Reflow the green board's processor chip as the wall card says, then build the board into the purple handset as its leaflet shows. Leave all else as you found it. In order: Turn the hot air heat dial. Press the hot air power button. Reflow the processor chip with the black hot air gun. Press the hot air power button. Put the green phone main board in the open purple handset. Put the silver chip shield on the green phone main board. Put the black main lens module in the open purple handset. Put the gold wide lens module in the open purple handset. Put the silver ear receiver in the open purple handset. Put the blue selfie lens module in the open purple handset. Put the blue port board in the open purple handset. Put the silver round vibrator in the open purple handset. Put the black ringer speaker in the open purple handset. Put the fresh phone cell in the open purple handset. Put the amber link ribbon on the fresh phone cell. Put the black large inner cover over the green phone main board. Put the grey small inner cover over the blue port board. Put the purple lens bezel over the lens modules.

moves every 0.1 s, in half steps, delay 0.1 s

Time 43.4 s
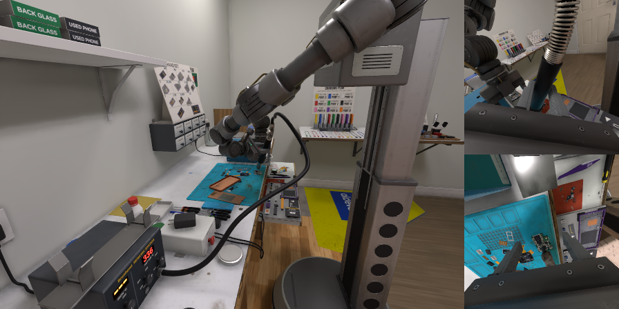C518 R533603528496598483597500477080e575518585 L538575498578518560544553427029e519516423

hold
L499504503496498501500
hold
L498504501
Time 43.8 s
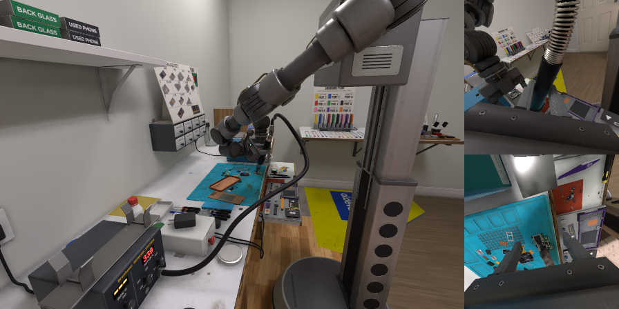C518 R533603528496598483597500477080e575518585 L538575499578519560543553427029e519516424

hold
hold
hold
hold
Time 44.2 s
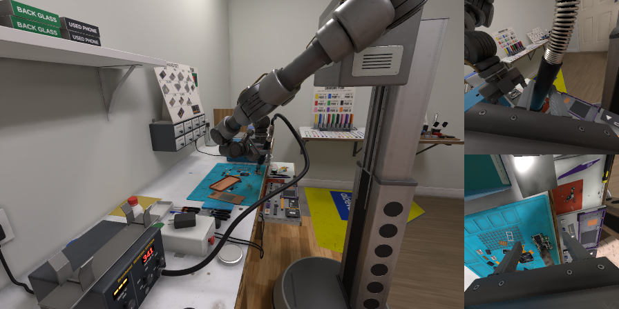C518 R533603528496598483597500477080e575518585 L538576498578519560543553427029e519516424

hold
hold
hold
hold
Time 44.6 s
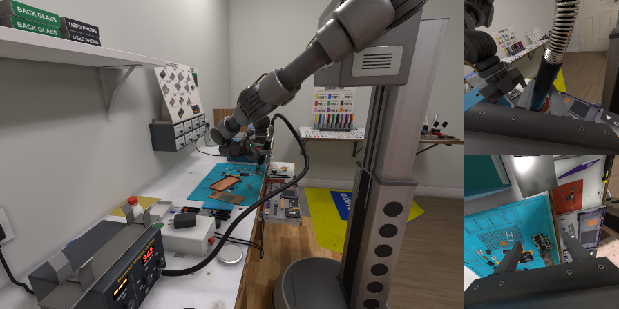C518 R533603528496598483597500477080e575518585 L538576498578519560543553427029e519516424

hold
hold
hold
hold
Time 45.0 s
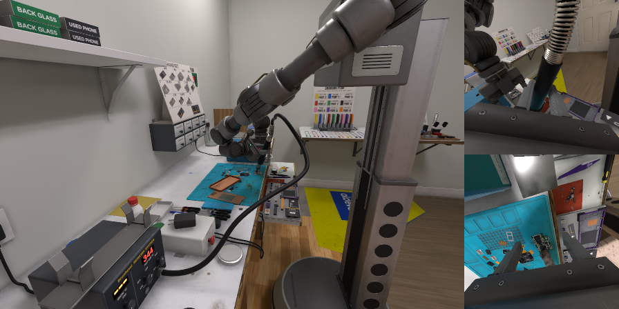C518 R533603528496598483597500477080e575518585 L538576498578519560543553427029e519516424

hold
hold
hold
hold
hold
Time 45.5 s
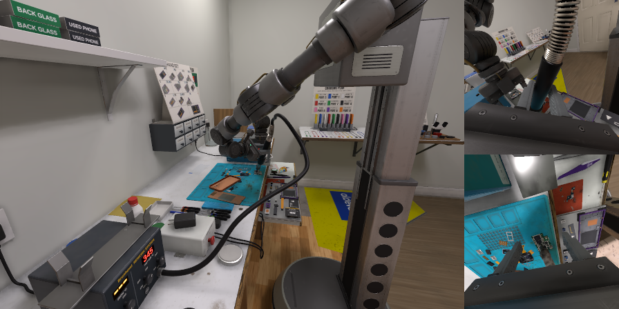C518 R533603528496598483597500477080e575518585 L538576498578519560543553427029e519516424

hold
hold
hold
hold
hold
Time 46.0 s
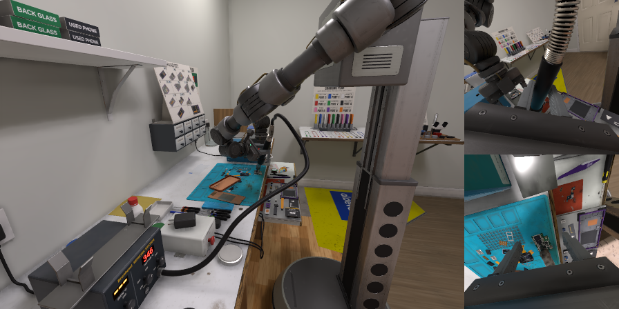C518 R533603528496598483597500477080e575518585 L538576498578519560543553427029e519516424

hold
hold
hold
hold
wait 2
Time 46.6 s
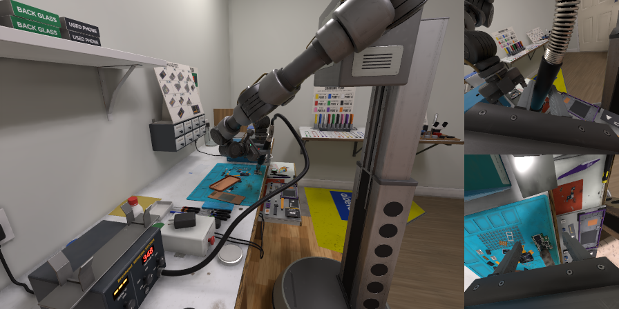C518 R533603528496598483597500477080e575518585 L538576498578519560543553427029e519516424

hold
hold
hold
hold
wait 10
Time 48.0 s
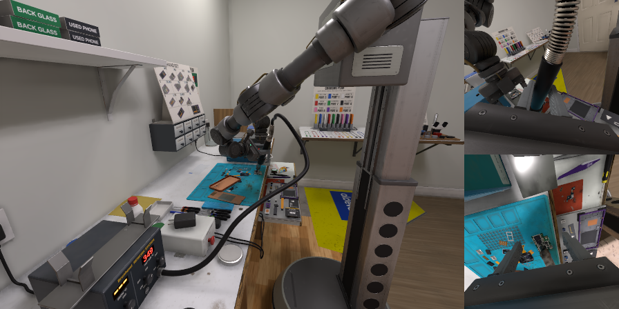C518 R533603528496598483597500477080e575518585 L538576498578519560543553427029e519516424

hold
hold
hold
hold
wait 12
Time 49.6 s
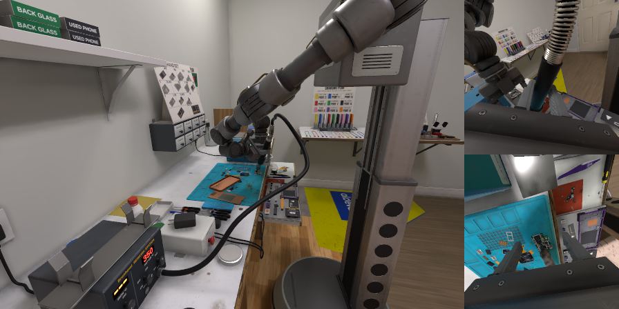C518 R533603528496598483597500477080e575518585 L538576498578519560543553427029e519516424

hold
hold
hold
hold
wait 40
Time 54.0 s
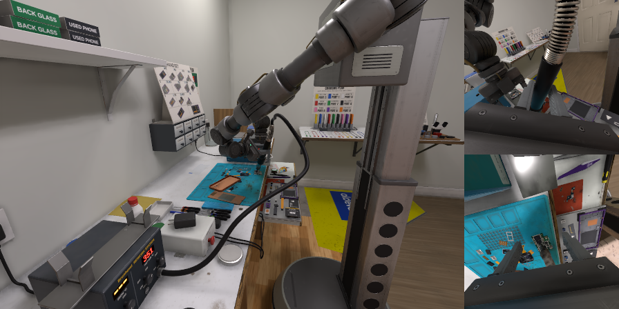C518 R533603528496598483597500477080e575518585 L538576498578519560543553427029e519516424

hold
hold
hold
hold
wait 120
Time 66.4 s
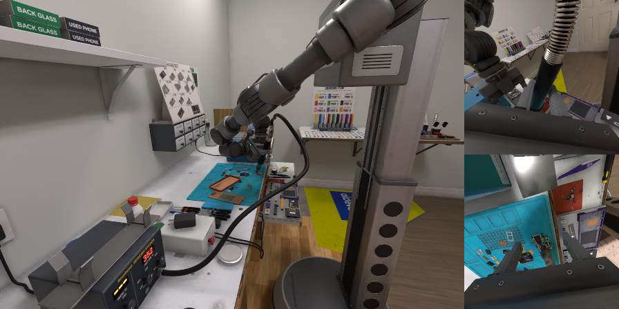C518 R533603528496598483597500477080e575518585 L538576498578519560543553427029e519516424

hold
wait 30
L505484490e487512456
L506464475496500501500e478520412
L492452448498506513500e465512387
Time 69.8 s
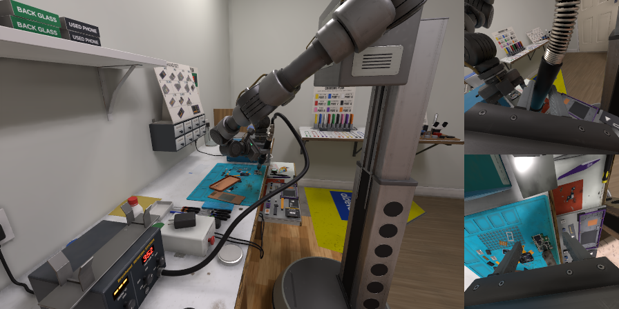C518 R533603529496598483597500477080e575518585 L539572497578520560543552426029e517518416

L476452424502516529500e454486391
L452472404503530552500e434440415
L433492392505542568500e427408436
L421506390505548576500e427388449
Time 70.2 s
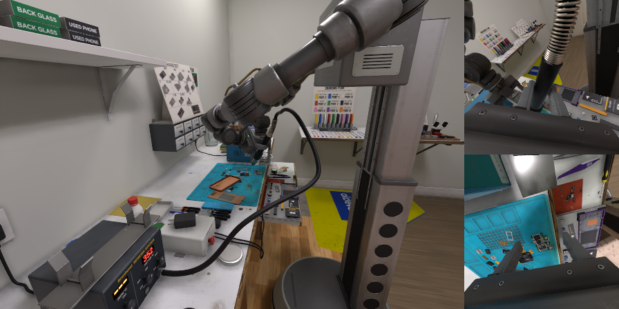C518 R533603528496598483597500477080e575518585 L530566478578543546509564424029e506509398

L416508385506550578500e439386441
L413506384506550578500e452394436
L411504383506550578500e467406429
L409502385506550578500e479418422
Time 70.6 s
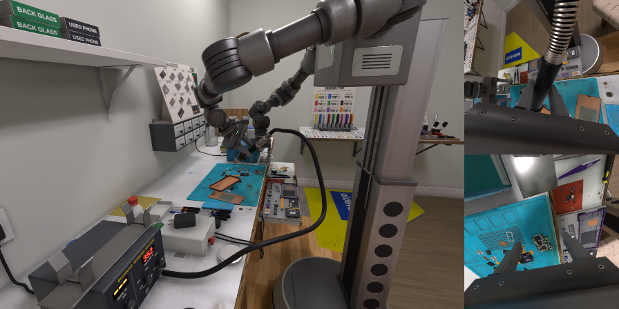C518 R533603528496598483597500477080e575518585 L513567456555580526449556435029e496488385

L407500386505550576500e491430412
L414496386505546570500e501440400
L421490383505540562500e514456387
L430484378503530546500e525466383
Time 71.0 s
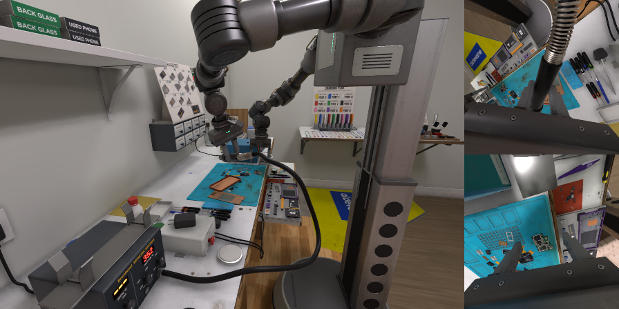C518 R533603528496598483597500477080e575518585 L495566433516597519411522461029e496476364

L439480373500520532500e534466384
L444478369500516523500e542466388
L448478370499516522500e550468389
L448476370500516523500e557468396
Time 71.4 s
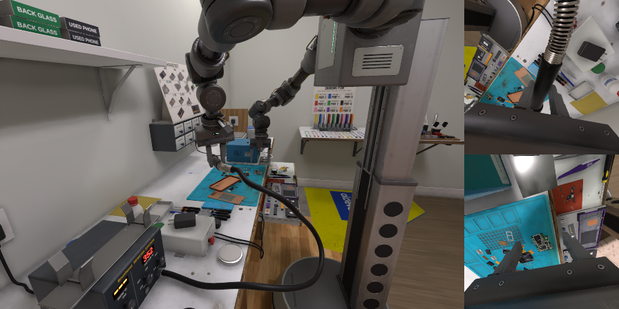C518 R533603528496598483597500477080e575518585 L483561406499598519404504473029e504470341

L448476370498516524500e564472399
L441478372500516523500e568476409
L433484373500520525500e566484422
L421492383503524522500e552492444
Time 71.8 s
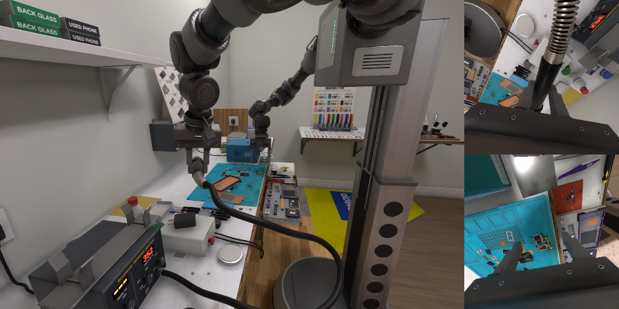C518 R533603528496598483597500477080e575518585 L471557380485597521402488484029e518466322

L411498391505530521500e536498464
L404502400507532521500e514502485
Re494494500 L401504403509532520500e497504503
L399506404509532520500e480510522
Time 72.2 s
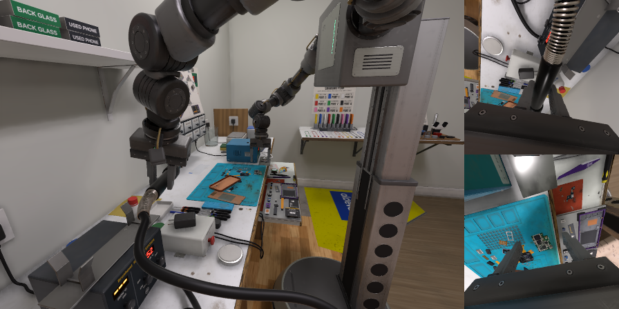C518 R534603528496598483597500477080e575518585 L453557359478592531403475503029e521467318

L403510409507530521500e465518540
L421538424506526517500e453542559
L440570444505518513500e449566573
L464580470501510510500
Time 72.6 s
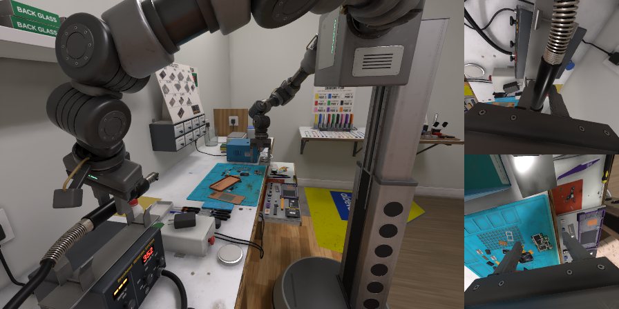C518 R534603528496598483597500477080e575518585 L437564344475588541408465518029e512475330

L486568490
L499550498
L503536501
L501528502
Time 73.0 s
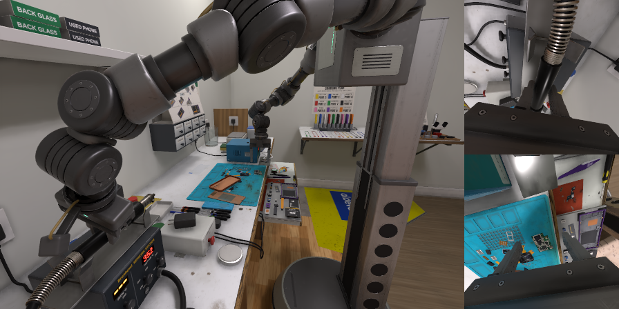C518 R533603528496598483597500477080e575517585 L435575342473587541409463519029e510485337

L498522501
L498518501
L500512500501502502500
L499510498
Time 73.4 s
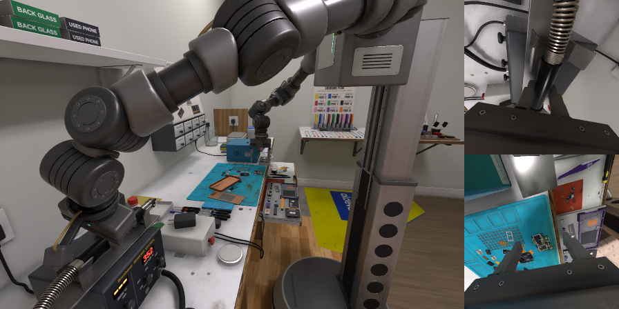C518 R533603528496598483597500477080e575517585 L435578342473587542409462519029e509488340

L499510498
L499510498
hold
hold
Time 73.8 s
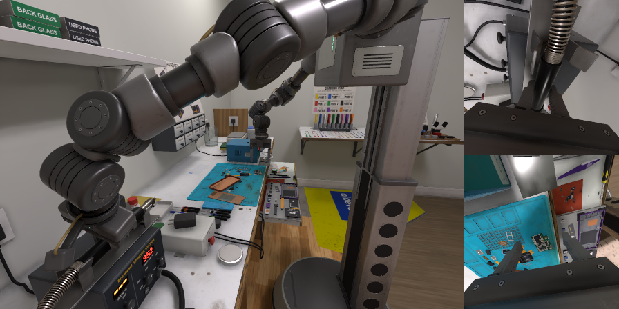C518 R533603528496598483597500477080e575517585 L435578342472586543409462519029e509489340

hold
L500502500500500500500
hold
L498502501498502501500
hold
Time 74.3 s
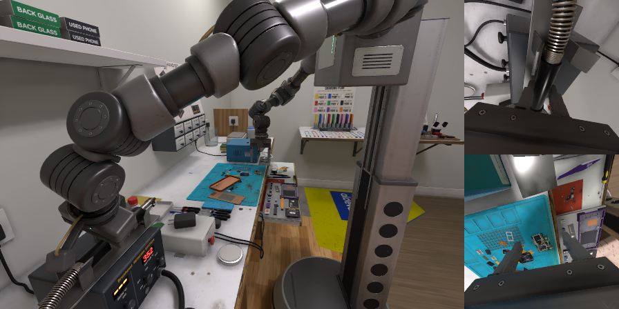C518 R533603528496598483597500477080e575517585 L435578342473586543409462518029e509489340

L500500500500500500500
hold
hold
L500502500499502503500
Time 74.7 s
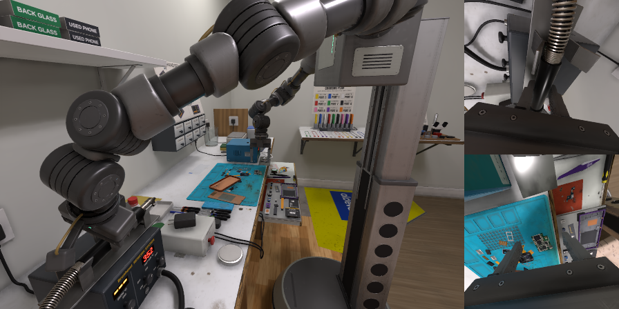C518 R533603528496598483597500477080e575517585 L435578342473586543409463518029e509489340

L500502500501502502515
hold
hold
hold
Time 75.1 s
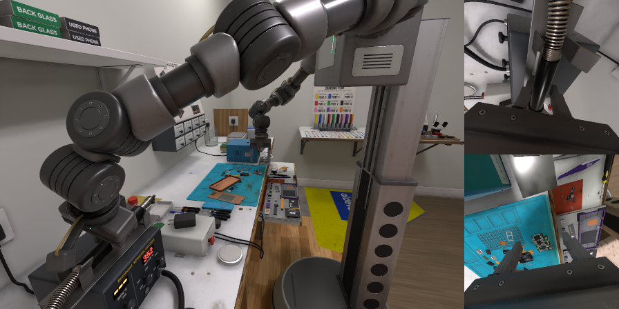C518 R533603528496598483597500477080e575517585 L435578342473586543409462518044e509489340

hold
hold
hold
hold
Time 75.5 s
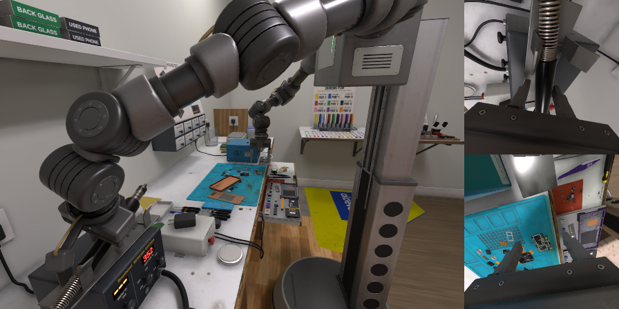C518 R533603528496598483597500477080e575517585 L435578342473586543409462518044e509489340

hold
L502496495496502499500
L505486490
L510466480
L518448473
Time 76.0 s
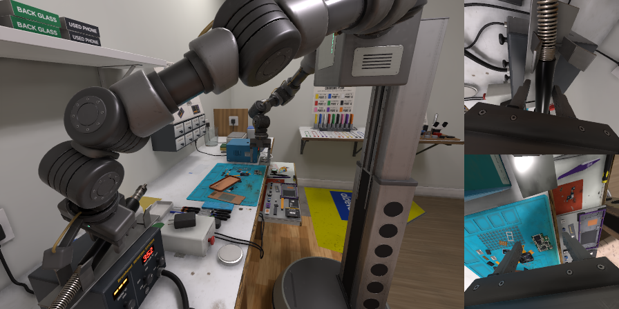C518 R533603528496598483597500477080e575517585 L435576341473587542409463520044e510485336

L518446473
L514460480
L507480491
L501492497
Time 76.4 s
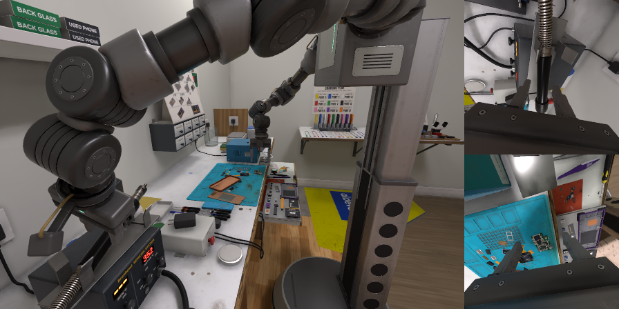C518 R534603528496598483597500477080e575517585 L439567336473587542410462520044e514477328

hold
hold
L502502499
hold
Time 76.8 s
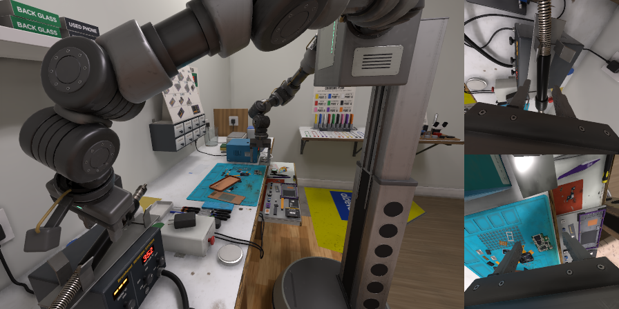C518 R533603528496598483597500477080e575517585 L439566336473587542409463520044e514477328

R500502500502496499480 L506504500500496500460
R500502500502486499500 L518506502506484500460
R499500496503472501500 L539510503516466499460
R498498494506452504500 L565512503528442496462
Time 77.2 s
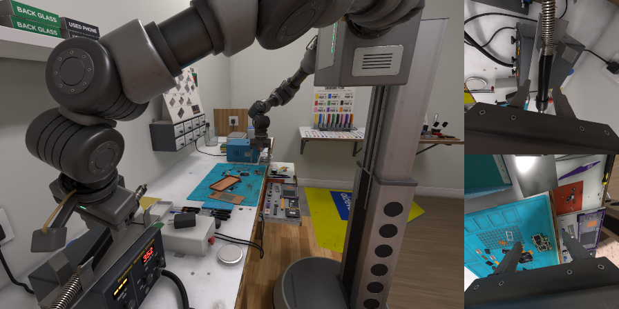C518 R533603528497599483599500483069e573517584 L441567337470586542408462512031e520477321

R500496494506436506500 L582514503535424498500
R500496494508430504500 L585520502540414499500e629512413
R498498494508428504500 L576538505542414498500
R494500496508428504500 L554574509542416498500
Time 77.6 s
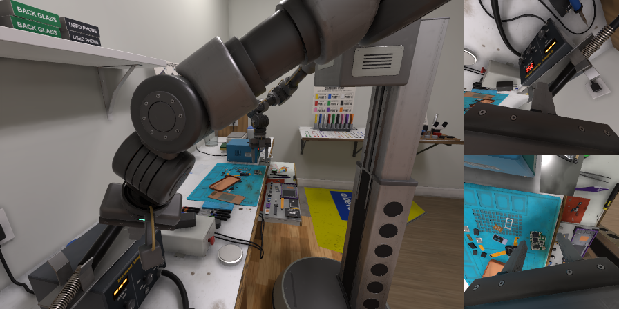C518 R533602527500599487596503527060e567516582 L457570337450577540416468456000e544480304

R495502498508428504500 L531610510539420497500
R494500494506430504500e466488488 L513634508535428498500
R494498494506430504500e459476491 L501642508533434497500
R496498495508428506500e461478490 L490640508529440498500
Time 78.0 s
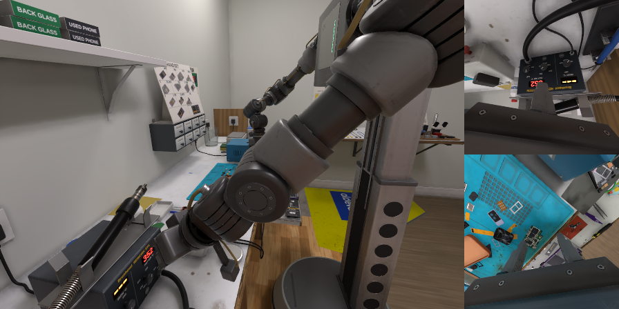C518 R532602526502600493571504570060e560514580 L462592339433569528451487414000e546498310

R496500495508428506500 L479616512523450498500
R498502494508430504500 L467570514513470500500
R496502495505430502500 L456528513
R495504493503428503500 L460504507
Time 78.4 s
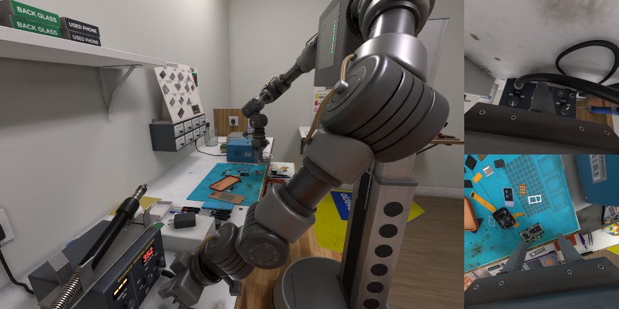C518 R531601525501600499528501596060e555512577 L457611341427566517478500402000e543514322

R497506492501428502500 L473504507
R499508490500428500500 L482502504
R499508490500428500500 L487502505
R497510491500428500500 L488502502
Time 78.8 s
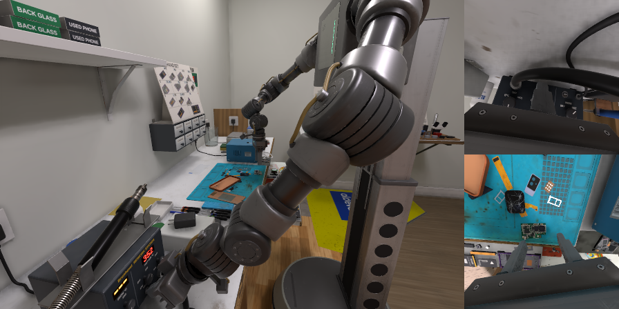C518 R531602523500600500477500597060e552512575 L452611342427567517478500402000e540515325

R497512492500430500500 L488502502
R497512492500428500500 L489500504
R497512491500428500500 L491498503
R497512491500428500500 L501498502
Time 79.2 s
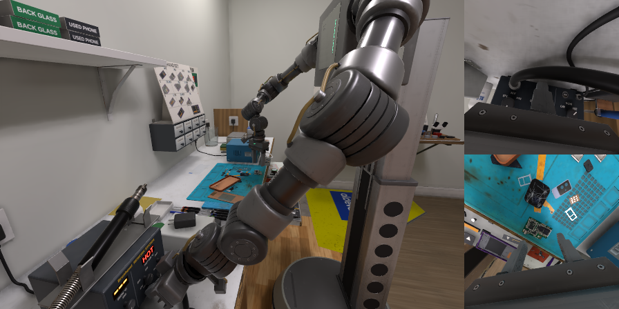C518 R530604521500600500433500574060e550511573 L451611342428567516478500402000e540515326

R497512491500428500500 L512500498
R497512491499428498500 L533502493
R499510492499434498500 L552490492e525476462
R500508494498450501500 L567456504496504501500
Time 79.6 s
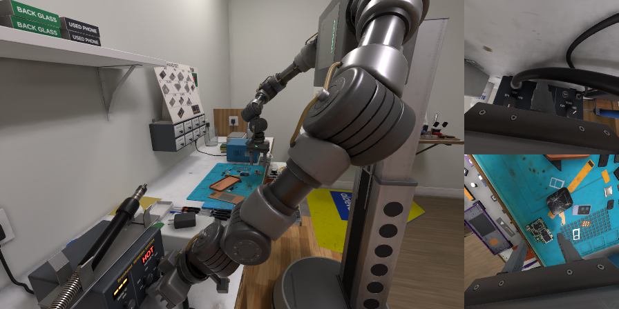C518 R530606519500600500405500532060e547510571 L455611341427567516478500402000e543513321

R501504496498468501500 L569420521492506503500
R501504497500484500500 L562396533490510501500
R500502500 L556386540490510501500
L548384540491512503500
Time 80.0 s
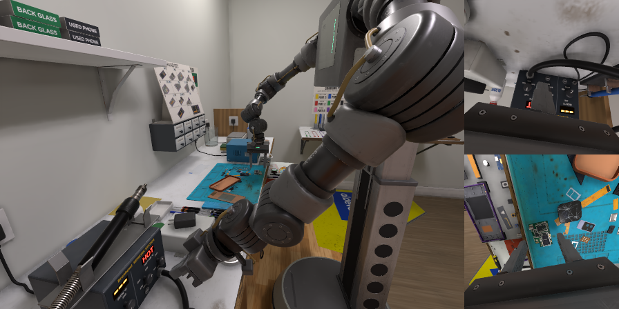C518 R530607518500600500401500512060e546510571 L468594346427567516474494404000e551497307

L545392539491512503500
L533418529492508503500
L522448520494506502500
L510476509
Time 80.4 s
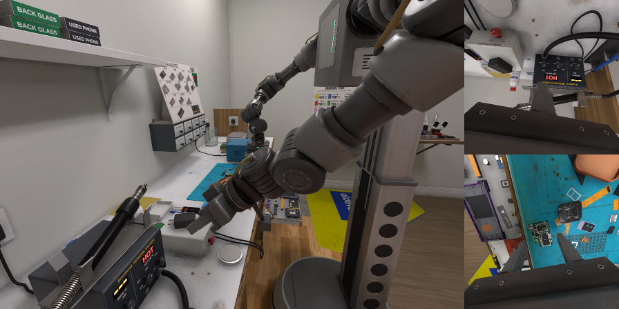C518 R530607519500600500401500512060e546510571 L477575352427567516468488406000e556486301

hold
hold
hold
L501502502
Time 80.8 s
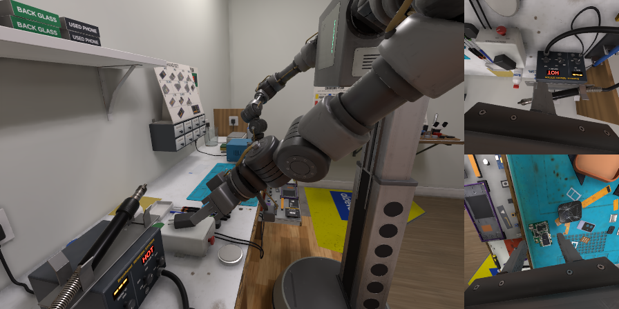C518 R530607518500600500401500512060e546510571 L477573353427566516467487406000e556485301

hold
hold
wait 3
L502500499
L501500497
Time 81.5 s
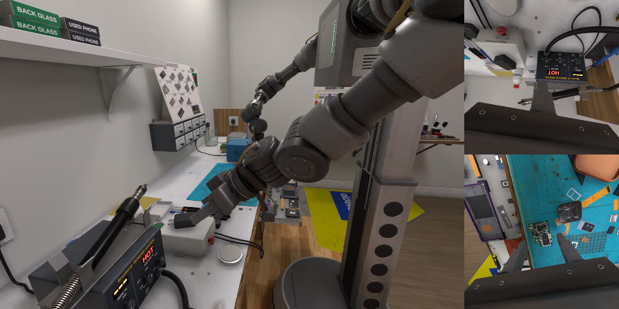C518 R530607518500600500401500512060e546510571 L477573353427566517467487406000e556485301

hold
hold
hold
R505504490500500500460
R511506482500500500460
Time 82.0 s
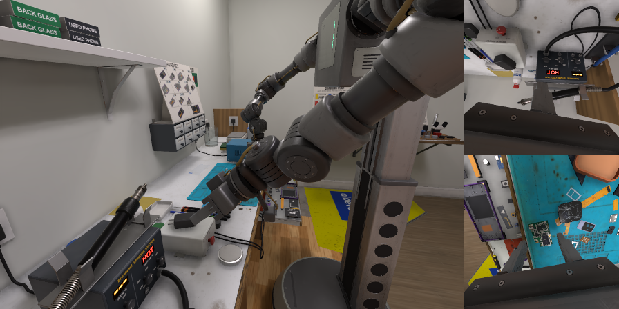C518 R530607518500600500401500512055e546510571 L477572353427566517467487406000e557485301

R516508478500500500461
R514512480
R513516483
R508518487
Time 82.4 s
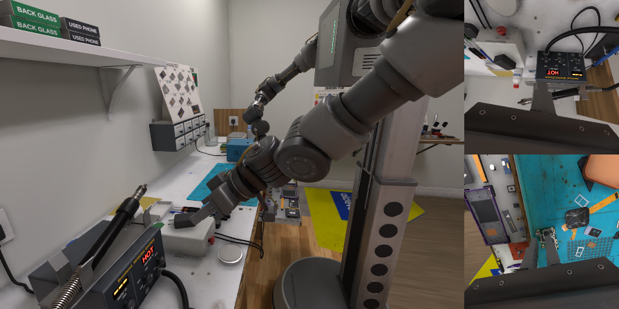C518 R533609514500600500401500512016e546513568 L477572353427566517467487406000e557485301

R506520492
R504520494
R503520497
R500516500
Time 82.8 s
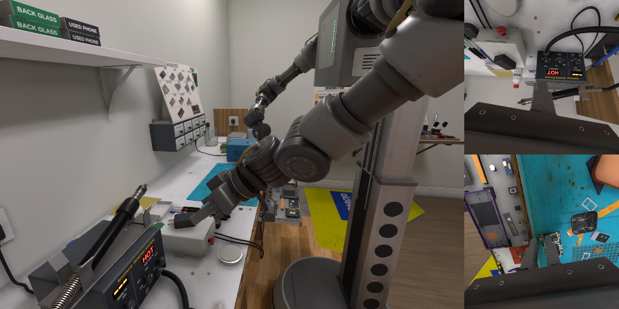C518 R534612512500600500401500512016e547515566 L477572353427566517467487406000e557485301

R500512500
R500508500
R500506500
hold
